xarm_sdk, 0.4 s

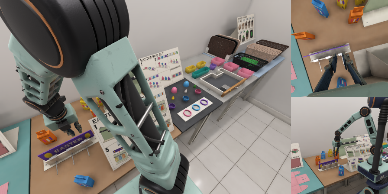R 437 208 160, 19 0 -98, 0 -100 0, 22. Base. Camera -12 90 694, 60 -40 -70, -55 -83 0
arm.set_servo_cartesian([436.8, 207.9, 159.8, 179.8, -10.9, 0.1])
arm.set_gripper_position(133)
base.move(0.0, 0.0, 0.0)

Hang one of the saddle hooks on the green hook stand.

arm.set_servo_cartesian([409.2, 204.2, 94.2, 180.3, -13.2, -0.1])
base.move(-0.1, 0.2, 0.0)
